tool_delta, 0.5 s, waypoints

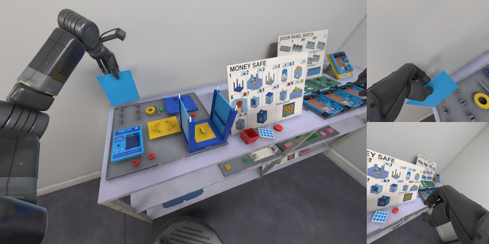R 429 168 264, 14 96 22, 50 -26 82, 20, tips 15 29 124, 21 64 125, 4 64 125, -13 65 121, -28 67 109. L -314 258 546, 0 100 2, 30 2 -95, 0, tips 16 -39 124, 21 -54 125, 4 -52 125, -12 -50 121, -27 -51 109. Base. Head 12 38. Camera 472, -2 73 69, 100 3 0

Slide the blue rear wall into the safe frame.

R500500500500500500499t500500500i500499500m500500500r500500500l500500500 L639554408499511516501t501484494i500508497m500505497r500502499l500500500 B500500500
